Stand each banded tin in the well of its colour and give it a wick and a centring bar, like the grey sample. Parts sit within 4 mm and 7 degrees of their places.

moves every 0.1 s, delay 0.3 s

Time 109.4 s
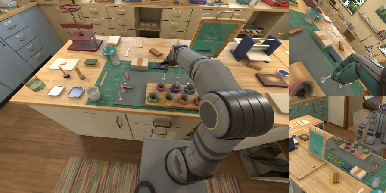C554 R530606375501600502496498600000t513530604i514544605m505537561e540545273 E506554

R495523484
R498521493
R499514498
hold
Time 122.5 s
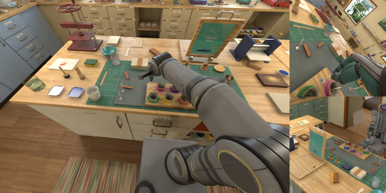C554 R510602353501600505483495598000t513531604i514544606m505536561e541543254 E506554

R542518479
R530523485
R517524493
R508520497
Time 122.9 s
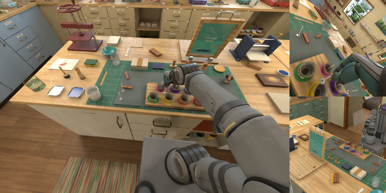C554 R529604343502600508483493598000t513531604i514544606m505536561e548546239 E506554

R503512500
R501506500
hold
hold
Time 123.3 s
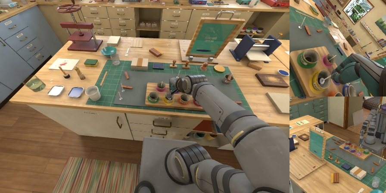C554 R535612340502600508483493598000t513531604i514544606m505536561e550547236 E506554

hold
hold
hold
R500500502
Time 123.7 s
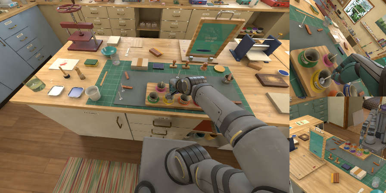C554 R535613340502600508483493598000t513531604i514544606m505536561e550547236 E506554

hold
hold
hold
hold
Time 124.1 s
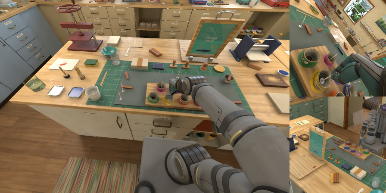C554 R535613340503600508483493598000t513531604i514544606m505536561e550547236 E506554

hold
hold
R500500501503500501500
R501500500507500501500
R501502500508500502500
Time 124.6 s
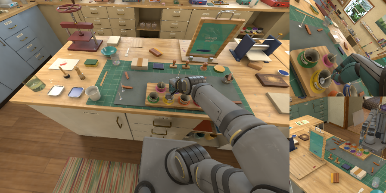C554 R535613340503600508483493598000t513531604i514544606m505536561e550547236 E506554

R501504500506500502500
R501508501503500501500
R501511501
R501510501
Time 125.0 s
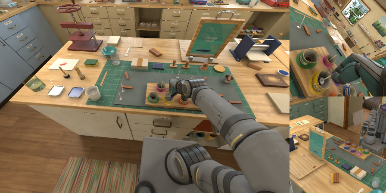C554 R535613340501599514483487598000t513531604i514544606m505536561e550548234 E506554

R501510500
R500507501
R500505501
hold
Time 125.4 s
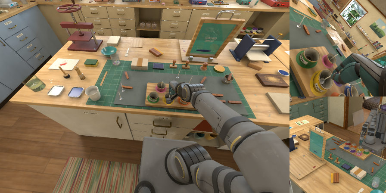C554 R535616340501599516483484597000t513531604i514544606m505536561e550548234 E506554

hold
R501500500
hold
hold
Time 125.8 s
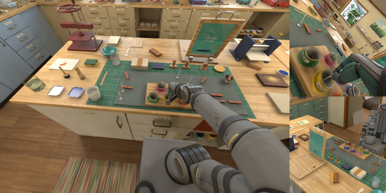C554 R535618340501599516483484597000t513531604i514544606m505536561e550547235 E506554

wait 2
Rt500501500i500499500
R500499501t500499500i500501500
Rt500498500i500501500
R501498501t500498500i500503500
R501496501t500498500
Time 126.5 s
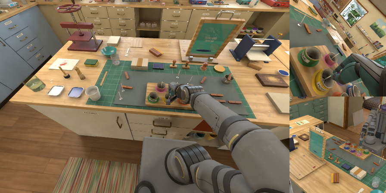C554 R535618340501599516483484597000t513531604i514544606m505536561e550548235 E506554

R501489501t500494500i498511501
R497480501t500494500i498514501m500500501
R485473502500499500500t500496500i498512501
R469472502500497500500t501500500i499508500
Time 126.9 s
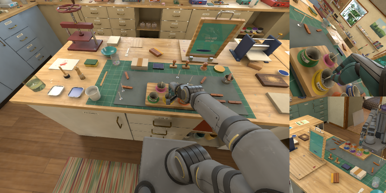C554 R535617340501599516483484597000t513528604i514543605m505536561e550548235 E506554

R453477504498495500500t500502500i499505499
R441485505496494500500i500504499
R435493506495493500500t500501500i500500498
R432498506495493501500
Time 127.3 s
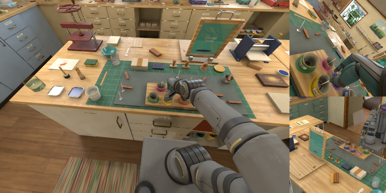C554 R531610341501599516482484597008t513523604i513552607m505536562e549548233 E506554

R432501506495493501500i500499499
R433503505494493500500
R433505506494493500500
R434507505495493500500
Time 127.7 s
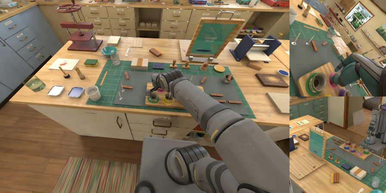C554 R509606342500599512475489596008t513525604i513554606m505537562e545545240 E506554

R435509506495493500500
R438511505495493500500
R445513505496494500500
R455514504498495501500
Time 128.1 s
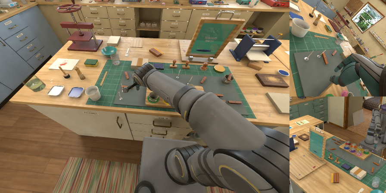C554 R486607343500600504467496594007t513525604i513553605m505537562e540543254 E506554

R470514502
R483513501501498501500
R494509500
hold
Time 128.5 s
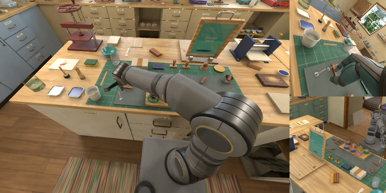C554 R466611345501600499461501592007t513525604i513553605m505537562e534545270 E506554

R501501501
hold
hold
hold
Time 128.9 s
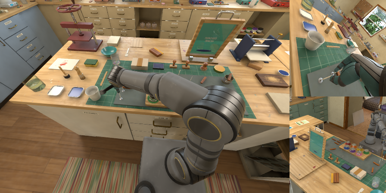C554 R461615345500600500459500591007t513525604i513553605m505537562e532546273 E506554

hold
R502499500
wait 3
R502503500
R502508500
R503514500
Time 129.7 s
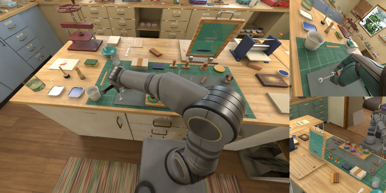C554 R462615345500600500459500591007t513525604i513553605m505537562e532546273 E506554

R502516500
R501515500
R501511500
R501506500
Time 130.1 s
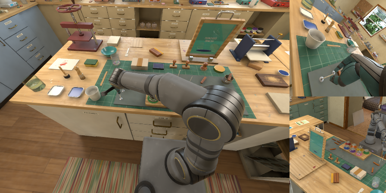C554 R462618345500600500459500591007t513525604i513553605m505537562e532546274 E506554

hold
hold
hold
hold
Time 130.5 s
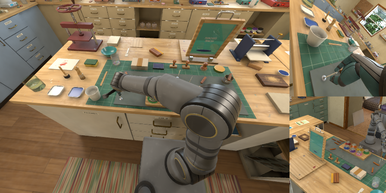C554 R462622345500600500459500591007t513525604i513553605m505537562e532546275 E506554

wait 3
R502500501t500503500i500498500
Rt500505500i501496500
Ri501496500
Rt500505500i501495500
R501499500t500504500i500496500
Rt500504500i500495500
Rt500505500i500495500
